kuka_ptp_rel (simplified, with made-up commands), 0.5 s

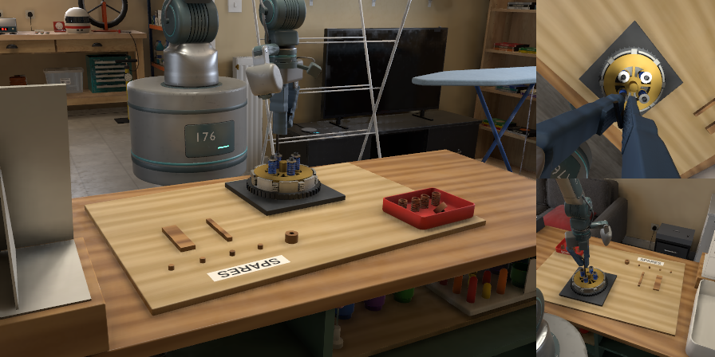R joints -5 27 125 0 28 154, 469 36 161, 2 0 -100, 51 -86 1, 4. Torso joints 249. Base. Camera 1462 -563 431, -82 47 -32, 49 87 1

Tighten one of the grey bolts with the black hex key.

PTP_REL {A1 0.34, A2 0.02, A3 -0.05, A4 0.48, A5 0.22, A6 6.55}
GRIP(0.0)
